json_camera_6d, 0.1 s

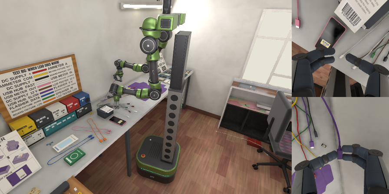R -356 -206 1909, -44 58 69, -70 -70 14, 8, tips 0 -14 127, 12 11 130, -12 10 131. L -265 97 1479, 0 88 47, -2 -47 88, 23, tips 0 21 129, 12 -20 131, -12 -20 131. Base. Camera 1757, 2 -86 -50
{"right": {"position": [-0.356, -0.206, 1.909], "rotation": [-0.563, 0.426, -0.708, -0.702, -0.699, 0.139], "gripper": 0.008, "thumb": [0.000, -0.014, 0.127], "index": [0.012, 0.011, 0.130], "middle": [-0.012, 0.010, 0.131]}, "left": {"position": [-0.265, 0.097, 1.479], "rotation": [-1.000, 0.015, -0.017, -0.022, -0.469, 0.883], "gripper": 0.023, "thumb": [0.000, 0.021, 0.129], "index": [0.012, -0.020, 0.131], "middle": [-0.012, -0.020, 0.131]}, "base": [0.000, 0.000, 0.000]}

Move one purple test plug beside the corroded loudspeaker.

{"right": {"position": [-0.335, -0.173, 1.961], "rotation": [-0.563, 0.425, -0.708, -0.708, -0.691, 0.148], "gripper": 0.000, "thumb": [0.000, -0.008, 0.124], "index": [0.012, 0.005, 0.127], "middle": [-0.012, 0.005, 0.128]}, "left": {"position": [-0.265, 0.097, 1.479], "rotation": [-1.000, 0.015, -0.017, -0.022, -0.469, 0.883], "gripper": 0.023, "thumb": [0.000, 0.020, 0.129], "index": [0.012, -0.021, 0.131], "middle": [-0.012, -0.020, 0.131]}, "base": [0.000, 0.000, 0.000]}
